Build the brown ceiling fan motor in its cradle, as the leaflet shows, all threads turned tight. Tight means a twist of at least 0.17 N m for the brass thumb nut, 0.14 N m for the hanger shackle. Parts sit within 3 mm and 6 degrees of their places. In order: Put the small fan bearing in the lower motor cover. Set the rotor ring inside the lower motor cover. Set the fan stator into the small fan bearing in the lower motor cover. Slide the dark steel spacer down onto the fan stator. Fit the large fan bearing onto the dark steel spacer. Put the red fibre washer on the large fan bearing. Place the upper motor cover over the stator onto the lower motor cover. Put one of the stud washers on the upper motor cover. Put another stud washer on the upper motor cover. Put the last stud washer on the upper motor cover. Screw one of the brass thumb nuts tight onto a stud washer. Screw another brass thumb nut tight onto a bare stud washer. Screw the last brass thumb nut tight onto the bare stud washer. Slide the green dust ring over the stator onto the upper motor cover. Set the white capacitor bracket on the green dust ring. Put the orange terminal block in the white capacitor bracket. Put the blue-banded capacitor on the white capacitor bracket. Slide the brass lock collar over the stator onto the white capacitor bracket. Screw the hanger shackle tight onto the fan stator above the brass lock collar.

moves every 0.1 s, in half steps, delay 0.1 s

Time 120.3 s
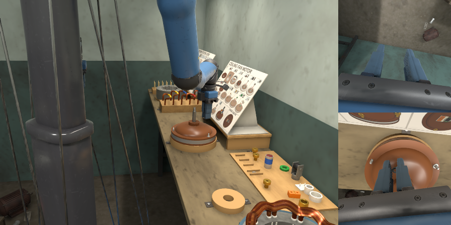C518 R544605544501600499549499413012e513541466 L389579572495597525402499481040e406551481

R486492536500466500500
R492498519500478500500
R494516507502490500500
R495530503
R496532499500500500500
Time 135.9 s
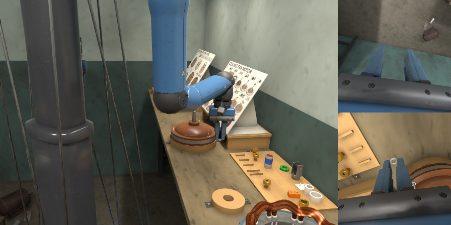C518 R550610495501600500400501498013e499551428 L389579572495597525402499481040e406551481

R405486566502424502500
R405486566502424500500
R405486566500424500500
R405486566500426502500
R410486563500430502500
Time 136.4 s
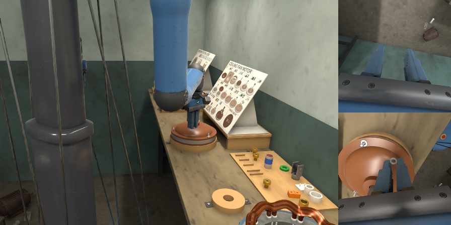C518 R522605516501600500433500426013e500551436 L389579572495597525402499481040e406551481

R424488552502440502500
R442492540502452502500
R462496524500468500500
R478502514500480500500
R488518506502490500500
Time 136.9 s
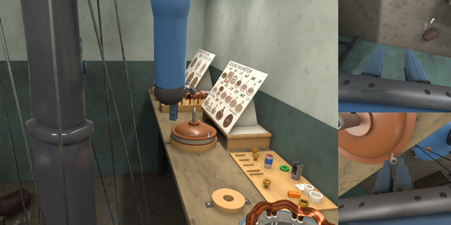C518 R506603528500600500472500404013e499549444 L389579572495597525402499481040e406551481

R491532504
R494534501
R498526500500500500500
R498514498
R498504498
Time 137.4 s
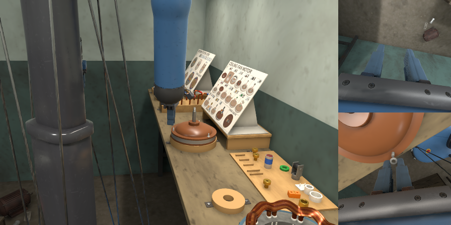C518 R504610529500600500476500403013e498549445 L389579572495597525402499481040e406551481

hold
hold
R500502498
R502504498
R502506498
R498508498
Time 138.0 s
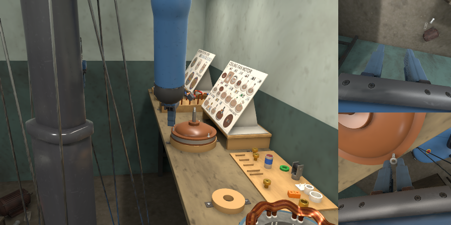C518 R505611529500600500476500403013e499549445 L389579572495597525402499481040e406551481

R498510498
R499510496
R498510498
R498510498
R498510498
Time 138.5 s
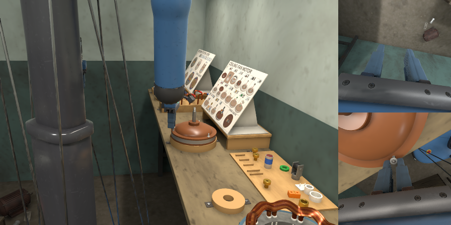C518 R505613529500600500476500403013e499549445 L389579572495597525402499481040e406551481

R498510498
R498510498
R498510498
R499510496
R499510496
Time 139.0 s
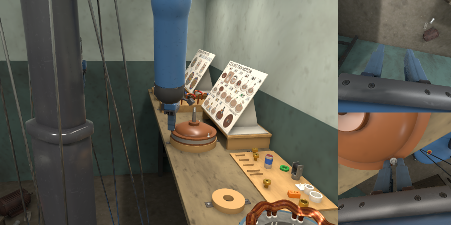C518 R505616529500600500476500403013e499549446 L389579572495597525402499481040e406551481

R499510496
hold
R498502498
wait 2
R498500498500500500510
R498500498500500500508
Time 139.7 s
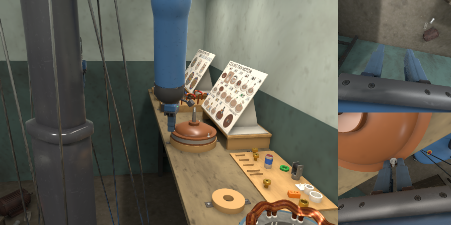C518 R505617529500600500476500403013e499549446 L389579572495597525402499481040e406551481

hold
hold
R498492498
R498476498
R501456494
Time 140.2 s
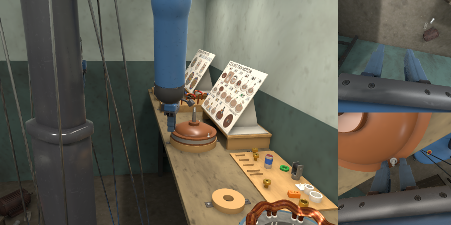C518 R505615529500600500476500403021e499549446 L389579572495597525402499481040e406551481

R509436490
R520436486500500500519
R530452478500502500500
R542474471500510500500
R554492463500520500500
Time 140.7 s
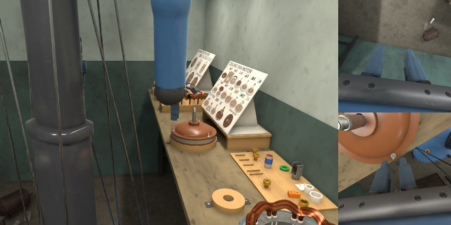C518 R509601526500600501475501403021e499550443 L389579572495597525402500481040e406551481

R570504456500528500500
R584516446498528500500
R594522440498528498500
R599524437500528498500
R599524437500528500500
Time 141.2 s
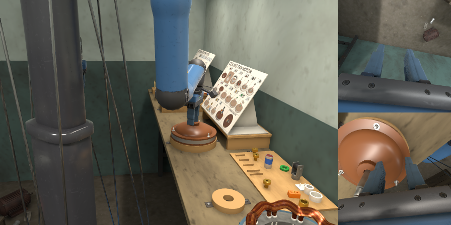C518 R533603512500600500451500413040e501551433 L389579572495597525402500481040e406551481

R600524439500528498500
R603524444498528498500
R609526455498530498500
R613524473500530498500
R615522490500526498500
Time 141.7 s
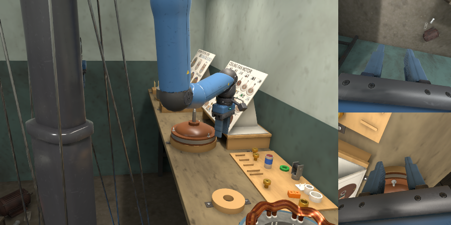C518 R562610497499600501428500430040e507550436 L389579572495597525402500481040e406551481

R612520503498524498500
R602518511498522498500
R583516513500518498500
R557514509500514498500
R534514504
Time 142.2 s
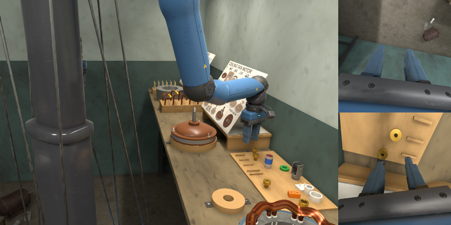C518 R587615499500600500416500445040e522546446 L389579572495597525402499481040e406551481

R515518499500502498500
R502518498
R498510498500500500500
hold
hold
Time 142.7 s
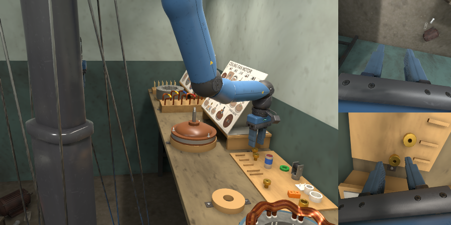C518 R592619499500600500415500448040e527543449 L389579572495597525402499481040e406551481

R496514499
R496528499
R496528499
R497522497
hold
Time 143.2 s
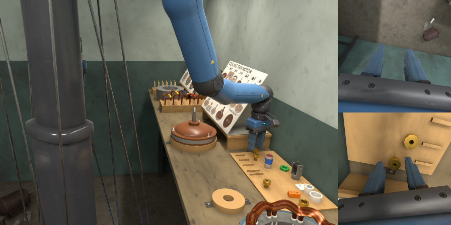C518 R592624500500600500415500448040e528543450 L389579572495597525402499481040e406551481

hold
R497500497500502500477
hold
hold
hold
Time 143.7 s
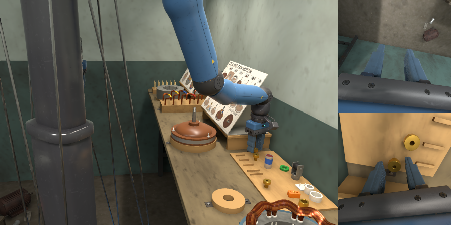C518 R592625500500600500414500449040e529542450 L389579572495597525402499481040e406551481

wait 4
R499500496500500500493
hold
R499500496500500500504
hold
hold
R497500497
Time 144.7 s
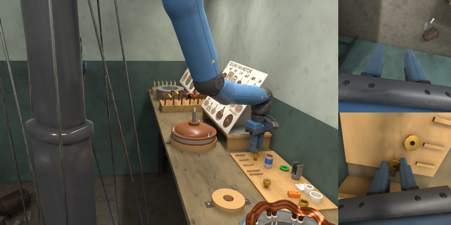C518 R592625500500600500414500449022e529542450 L389579572495597525402499481040e406551481

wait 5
R497500497
hold
hold
R497484497
R497468497
R493464496500498500500
R487468495500494500500
R479478491500484500500
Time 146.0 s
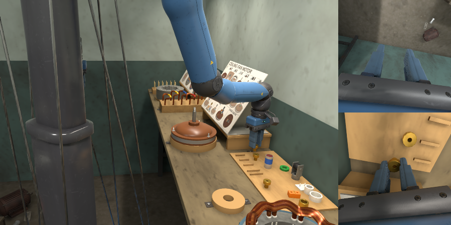C518 R591620500500600500414500448022e527543449 L389579572495597525402499481040e406551481

R470488489500472500500
R452490485500456500500
R435486481500442500500
R422482482502430500500
R413480486502422500500
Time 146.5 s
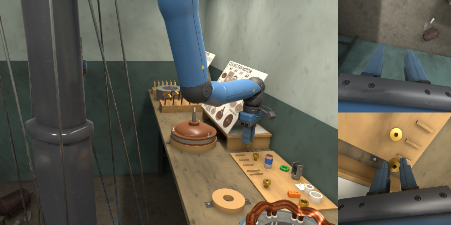C518 R580615497500600500437500422022e517548442 L389579572495597525402499481040e406551481

R414480501500420500500
R418480516500418500500
R424480536500418502500
R431480550500420502500
R440482556500426502500
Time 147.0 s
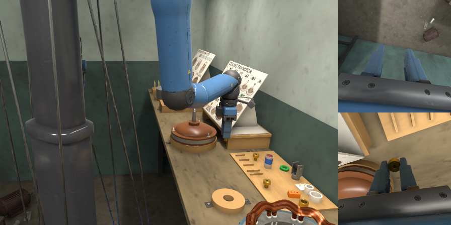C518 R558609500500600500510500400022e505551435 L389579572495597525402499481040e406551481

R447484551500436500500
R460488538502452500500
R474494525502468500500
R485502513500482500500
R493508505500494500500
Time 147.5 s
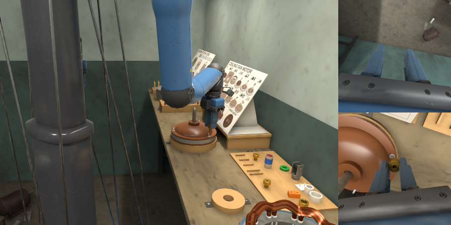C518 R545605513500600500560500420022e505550439 L389579572495597525402499481040e406551481

hold
hold
R498502498
hold
hold
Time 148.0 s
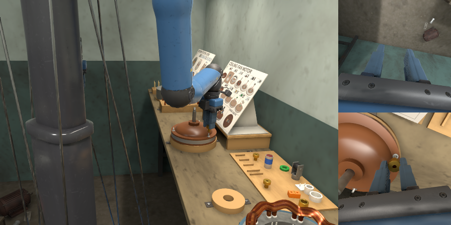C518 R545606514500600500562500422022e505550440 L389579572495597525402499481040e406551481

R497502493
R498504491
R499508494
R499510496
R498510498
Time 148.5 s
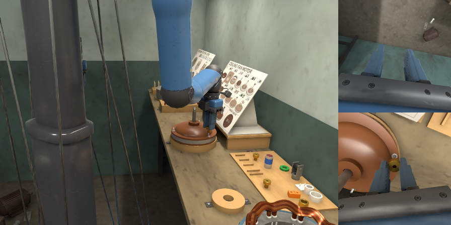C518 R544607513500600500562500421022e505550439 L389579572495597525402499481040e406551481

R498510498
R498510498
R499510496
R498510498
R497510497
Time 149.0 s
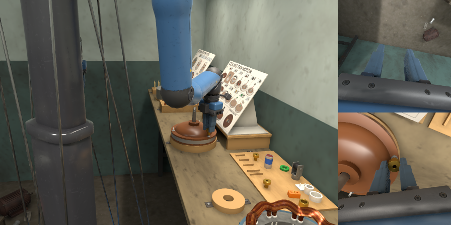C518 R545610513500600500562500422022e504550439 L389579572495597525402499481040e406551481

R498506498
hold
hold
R499506496500548500500
R499506496500598500500
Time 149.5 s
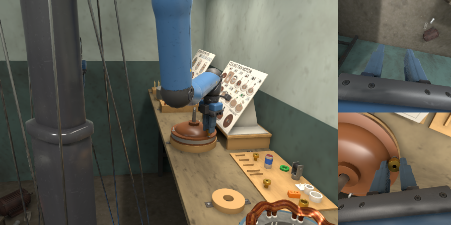C518 R544611513500600500558500418022e505550439 L389579572495597525402500481040e406551481

R499506496500616500500
R499506496500618500500
R499506494500618500500
R499506494500618500500
R498506491500618500500
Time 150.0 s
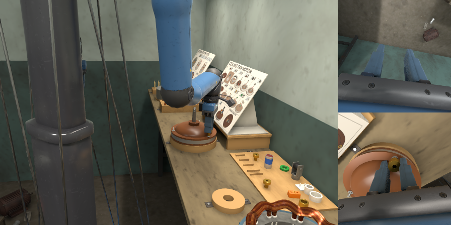C518 R544611514500600500444500417022e505550439 L389579572495597525402500481040e406551481

R498506491500618500500
R498506491500620500500
R498506491500620502500
R496506491500618502500
R496506489498618502500
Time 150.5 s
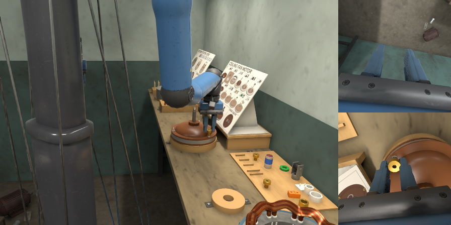C518 R545611514501600501400501504022e505550439 L389579572495597525402499481040e406551481

R494506488498618502500
R494506490498618502500
R494506490500618502500
R494506490500618502500
R492506490500618502500
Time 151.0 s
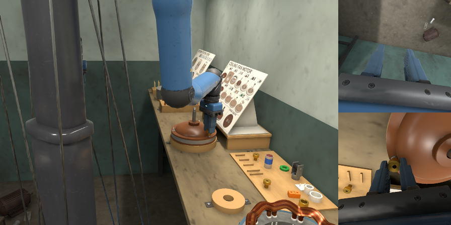C518 R545611514501600501460500592022e505550439 L389579572495597525402499481040e406551481

R492506492500618502500
R492506492499618504500
R492506492500618502500
R493506494500618502500
R493506494500618502500
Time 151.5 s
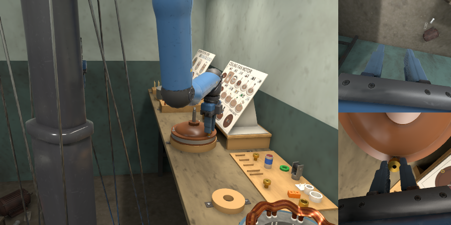C518 R545611513501600500565500576022e505550439 L389579572495597525402499481040e406551481

R493506494500618502500
R493508496502610502510
R495508497502568502500
R495506497500524502500
hold
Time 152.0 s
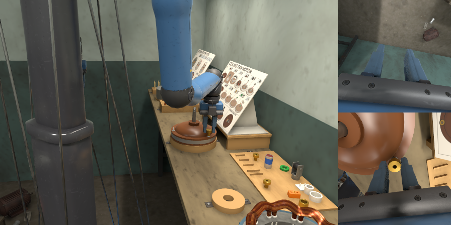C518 R544612513500600500600500499032e505550439 L389579572495597525402499481040e406551481

R498502498500492500500
R498502498500450500500
R498500498500406500500
R498500498502388500500
R498500498502384500500
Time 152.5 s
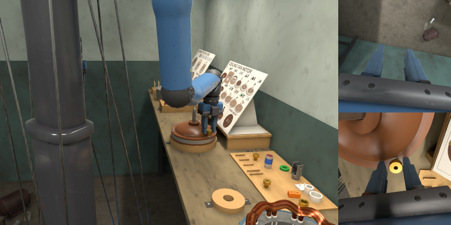C518 R544612513500600499589500546032e505550439 L389579572495597525402499481040e406551481

R499500496500382500500
R498500498500384500500
R498502498500384500500
R498502498500384500500
R498502498500384500500
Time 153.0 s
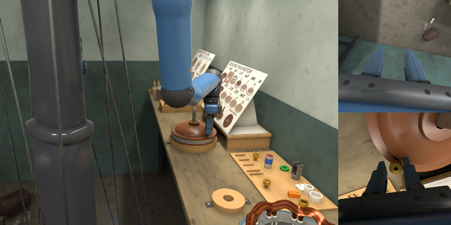C518 R545612513500600500497500600032e505550439 L389579572495597525402499481040e406551481

R498500498500382500500
R498500498500382500500
R498500498500384500500
R498502498500384500500
R498502498500384500500
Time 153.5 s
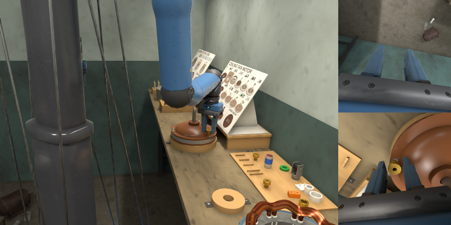C518 R545612513500600500409500541032e505550439 L389579572495597525402499481040e406551481

R498502498500382500500
R498500498500384500500
R498500498502384500500
R498500498502384500500
R499502496500382500500
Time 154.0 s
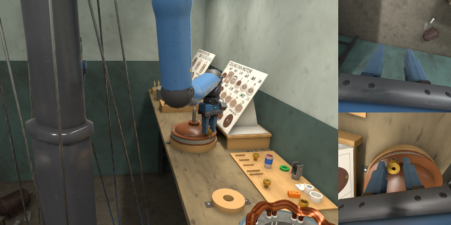C518 R544612513500600500424500435032e504550439 L389579572495597525402499481040e406551481

R498502498500382500500
R498500498500384500500
R498500498500384498500
R498500498500384498500
R497502497500392500484
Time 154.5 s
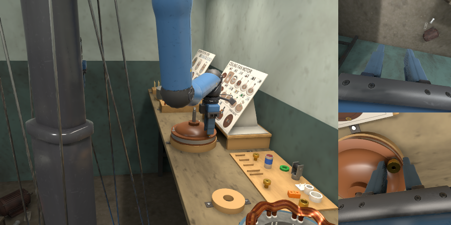C518 R545612513500600500526500403032e505550439 L389579572495597525402499481040e406551481

R498502498500434500500
R498500498500478500500
hold
hold
R499500496
R499500496502500500492
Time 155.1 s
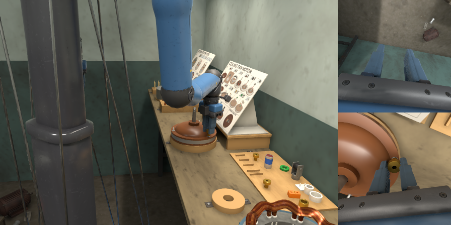C518 R544612513500600500562500422023e505550439 L389579572495597525402499481040e406551481

hold
R499500496500500500500
R499500496500508500500
R499500496500550500500
R499500496500594500500
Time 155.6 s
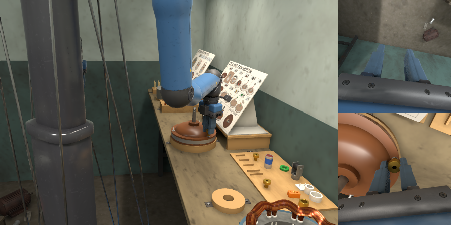C518 R544612513500600500556500417023e504550439 L389579572495597525402499481040e406551481

R499500496500614500500
R499500496500618500500
R499500494500618500500
R499500494500618500500
R500500492498618500500
